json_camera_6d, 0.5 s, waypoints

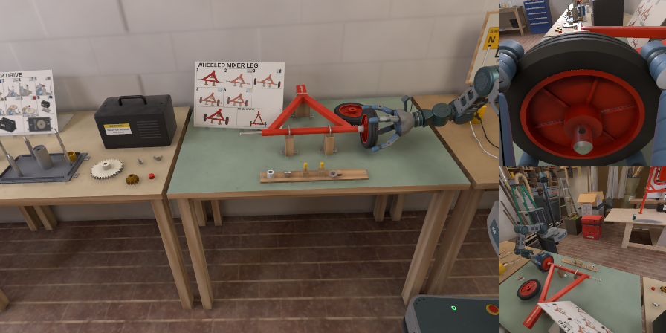R 480 -153 1451, -97 17 16, 19 22 96, 156, tips 0 -88 159, 87 0 158, 0 88 159, -88 0 158. Base. Camera 875, -6 -80 -60
{"arm": {"position": [0.480, -0.153, 1.451], "rotation": [-0.130, -0.961, 0.244, 0.195, 0.217, 0.957], "gripper": 0.156, "thumb": [0.000, -0.088, 0.159], "index": [0.087, 0.000, 0.158], "middle": [0.000, 0.088, 0.159], "ring": [-0.088, 0.000, 0.158]}, "base": [0.000, 0.000, 0.000]}

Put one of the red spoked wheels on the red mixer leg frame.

{"arm": {"position": [0.478, -0.153, 1.451], "rotation": [-0.128, -0.962, 0.243, 0.192, 0.216, 0.957], "gripper": 0.160, "thumb": [0.000, -0.093, 0.158], "index": [0.116, 0.000, 0.144], "middle": [0.000, 0.093, 0.157], "ring": [-0.118, 0.000, 0.143]}, "base": [0.000, 0.000, 0.000]}
